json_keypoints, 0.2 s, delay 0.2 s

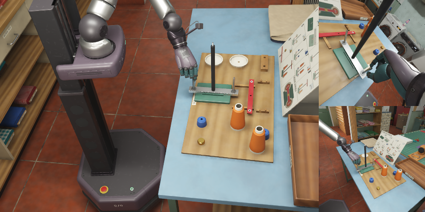R 446 -80 109, 7 0 -100, 34 -94 3, 8, tips 15 31 125, 15 63 125, 7 43 71, -10 41 62, -21 40 56. Base. Camera 465 -1248 1186, -10 68 -73, 99 3 -11
{"arm": {"points": [437.7, -80.2, 228.9, 441.4, -67.4, 108.8, 450.9, -93.4, 109.5], "thumb": [15.0, 30.7, 124.5], "index": [15.5, 63.3, 125.2], "middle": [6.7, 43.4, 70.6], "ring": [-9.5, 41.0, 61.8], "little": [-21.4, 39.5, 55.8]}, "base": [0.0, 0.0, 0.000]}

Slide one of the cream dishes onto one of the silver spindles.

{"arm": {"points": [437.3, -79.5, 232.4, 440.3, -64.8, 112.3, 451.3, -94.7, 113.1], "thumb": [14.9, 28.2, 124.7], "index": [14.9, 65.6, 125.7], "middle": [5.7, 43.4, 73.7], "ring": [-10.5, 41.0, 64.9], "little": [-21.5, 39.5, 58.9]}}
